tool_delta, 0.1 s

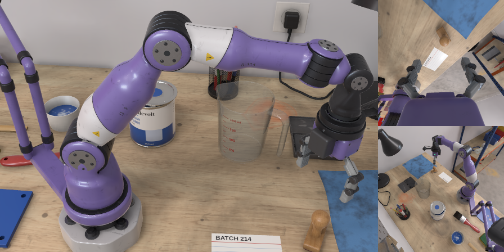R 223 525 503, -1 100 0, 56 1 -83, 82. Camera 676, 0 63 78, 100 -1 0

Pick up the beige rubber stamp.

R505509523499501498500
